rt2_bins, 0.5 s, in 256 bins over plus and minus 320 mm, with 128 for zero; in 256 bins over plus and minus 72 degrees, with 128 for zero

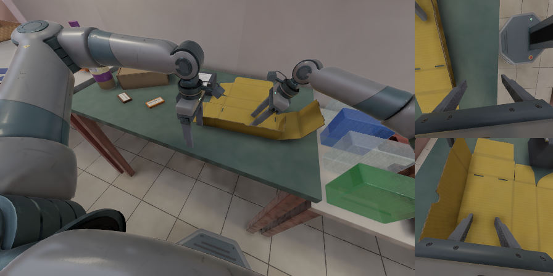R 659 -30 18, -1 44 -90, 100 2 0, 64. L 469 178 60, 0 0 -100, -100 -3 0, 103. Base. Head 17 49. Camera 126 24 463, 62 19 -76, 30 -96 0

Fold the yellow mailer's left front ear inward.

0 128 128 128 128 128 128 127 147 133 128 128 128 126 50 128 128 128 128 128
